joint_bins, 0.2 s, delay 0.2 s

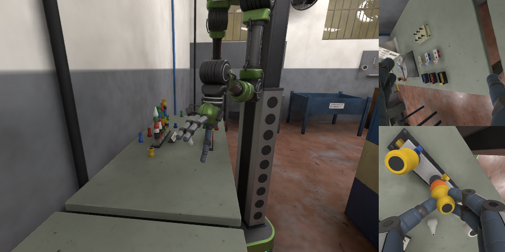R joints -70 -43 127 -26 -101 -55, 142 -142 137, -7 14 -99, -56 82 15, 13, tips 0 -14 142, 12 17 147, -12 15 147. L joints 43 -6 116 0 -104 0, 404 523 242, 52 49 -70, -51 -47 -72, 126, tips 0 75 145, 12 -74 147, -12 -74 147. Torso joints 801. Base. Camera 524 1011 462, -20 -93 -29, -98 21 0

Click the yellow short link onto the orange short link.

126 127 134 128 123 127 0 128 122 130 128 133 130 128 133 130 128 128 128 128 128 128 255 128 128 128 128 128 128 128 128 128 128 128 128 128
